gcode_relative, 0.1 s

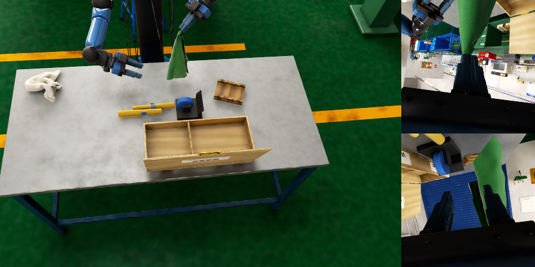R 503 -96 1044, 15 89 -44, -98 17 1, 48. L 479 107 1267, 48 -70 -53, 83 56 0, 2. Base. Camera 1534 -88 2312, -46 15 -88, 18 98 8

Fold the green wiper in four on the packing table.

T1 G91 G1 X9.6 Y7.3 Z-3.0 A0.3 B-0.5 C3.4 S44.0
T2 G91 G1 X0.0 Y0.0 Z0.0 A0.0 B0.0 C0.0 S0.0
